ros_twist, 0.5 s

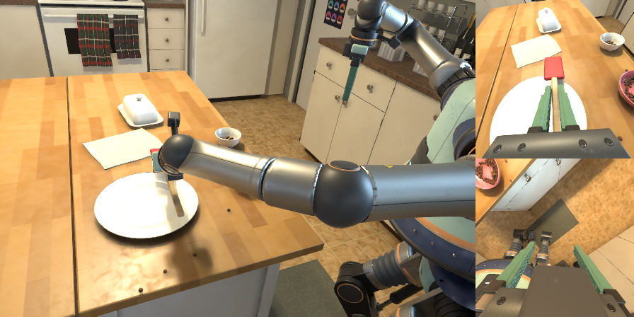R 332 -211 1082, 0 0 -100, 0 -100 0, 80. L 682 214 951, 50 -58 -64, -75 -66 0, 13. Camera 309 796 1427, 27 -80 -54, -92 -37 9

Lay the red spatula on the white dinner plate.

right_twist: {linear: {x: 0.000, y: 0.000, z: 0.000}, angular: {x: 0.00, y: 0.00, z: 0.00}}
right_gripper: {position: 0.080}
left_twist: {linear: {x: 0.031, y: 0.085, z: -0.072}, angular: {x: -0.15, y: -0.11, z: 0.14}}
left_gripper: {position: 0.000}
